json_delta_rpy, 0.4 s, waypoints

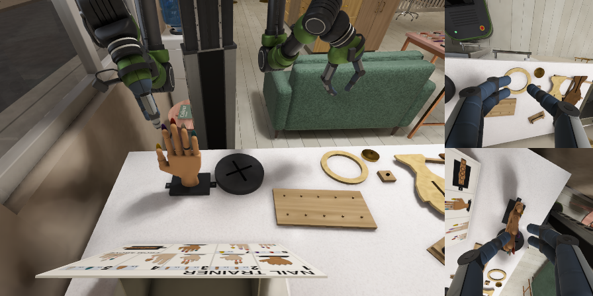R 457 -257 281, -4 7 -100, -97 -23 2, 27, tips 0 -22 146, 12 21 147, -12 22 147. L 425 306 251, 6 20 -98, 26 94 21, 26, tips 0 22 145, 12 -21 147, -12 -21 147. Camera 920 -194 584, -70 16 -69, 26 97 -3

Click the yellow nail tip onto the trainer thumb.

{"right": {"position": {"x": 7.1, "y": 15.9, "z": -18.8}, "rotation": {"roll": 1.8, "pitch": 0.3, "yaw": 0.6}, "grip": 0.22, "thumb": {"thumb_x": 0.0, "thumb_y": -0.5, "thumb_z": 0.1}, "index": {"index_x": 0.0, "index_y": -0.2, "index_z": -0.3}, "middle": {"middle_x": 0.0, "middle_y": 0.6, "middle_z": 0.1}}, "left": {"position": {"x": -0.2, "y": -0.1, "z": 0.1}, "grip": 0.21, "thumb": {"thumb_x": 0.0, "thumb_y": -0.2, "thumb_z": -0.3}, "index": {"index_x": 0.0, "index_y": -0.1, "index_z": -0.4}, "middle": {"middle_x": 0.0, "middle_y": 0.2, "middle_z": 0.0}}}
